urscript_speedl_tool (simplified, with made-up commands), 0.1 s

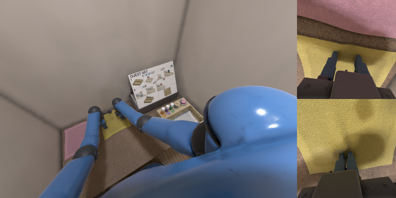R -233 836 465, 0 100 0, -48 0 88, 8. L -378 834 389, 0 100 0, -48 0 88, 43. Base. Camera 851, 0 77 63, 100 0 0

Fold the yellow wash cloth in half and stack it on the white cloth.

right: speedl(in_tool([0.000, 0.000, 0.000, 0.00, 0.00, 0.00]), a=5)
right: rq_move(234)
left: speedl(in_tool([0.002, -0.007, 0.013, 0.00, 0.00, 0.00]), a=5)
left: rq_move(137)
set_base([0.000, 0.000, 0.00])
